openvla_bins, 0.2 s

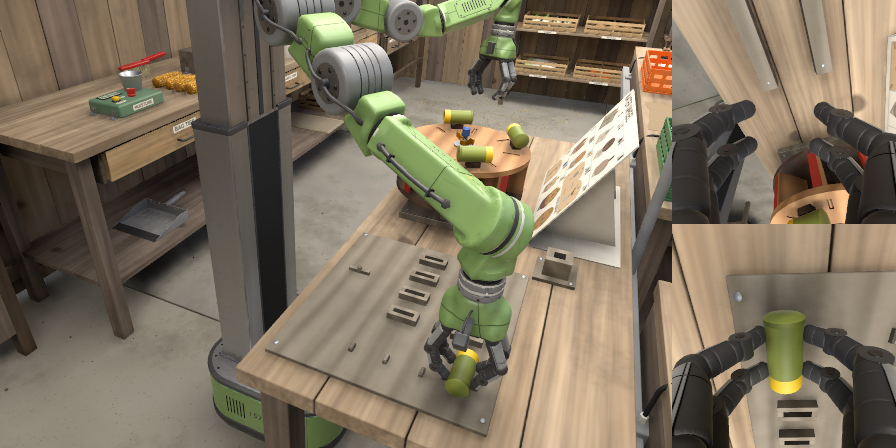R 189 215 747, -1 86 52, -90 -23 37, 27, tips 18 -21 146, 18 22 146, -18 22 146, -18 -21 146. L 429 -371 1417, -11 90 43, 70 37 -61, 50, tips 18 33 147, 18 -33 147, -18 -33 146, -18 33 147. Base. Camera 1414, 1 -86 -52

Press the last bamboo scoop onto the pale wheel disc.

128 122 125 128 128 128 25 128 128 128 128 128 128 128 128 128 128 128 128 128 128 128 128 128 128 102 128 128 128 128 128 128 128 128 128 128 128 128 128 128 128
